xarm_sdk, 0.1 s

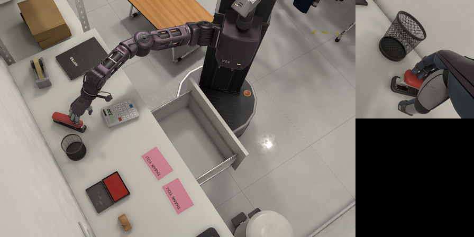R 584 -571 866, 8 -4 -100, 86 -51 9, 52, tips 12 7 104, 18 72 105, 3 72 105, -11 72 102, -23 73 92. Camera 1111 -136 2203, -42 -4 -91, -21 98 6
arm.set_servo_cartesian([583.8, -571.2, 866.2, 174.8, -0.1, 59.3])
arm.set_gripper_position(546)
arm.move_thumb(12.4, 7.3, 104.3)
arm.move_index(17.9, 71.7, 105.3)
arm.move_middle(3.0, 71.6, 105.4)
arm.move_ring(-10.6, 71.7, 101.9)
arm.move_little(-23.0, 73.2, 91.8)

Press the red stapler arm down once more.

arm.set_servo_cartesian([582.5, -570.0, 838.0, 175.1, -0.1, 59.2])
arm.set_gripper_position(551)
arm.move_thumb(12.2, 7.1, 104.2)
arm.move_index(17.9, 72.4, 105.3)
arm.move_middle(2.6, 72.1, 105.6)
arm.move_ring(-10.9, 71.9, 102.5)
arm.move_little(-23.0, 73.4, 91.8)
